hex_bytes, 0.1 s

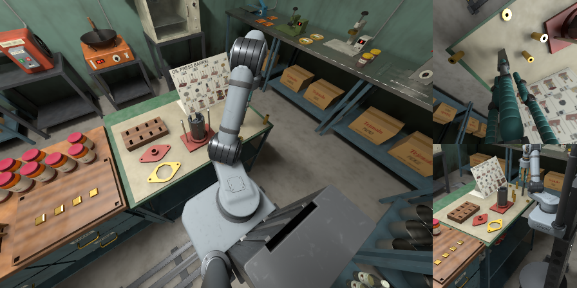R 160 574 652, -1 100 4, -70 2 -71, 41. Base. Camera 747, 0 83 55, 100 0 0

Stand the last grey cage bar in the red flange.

8207ED8008027FB988B72800800800
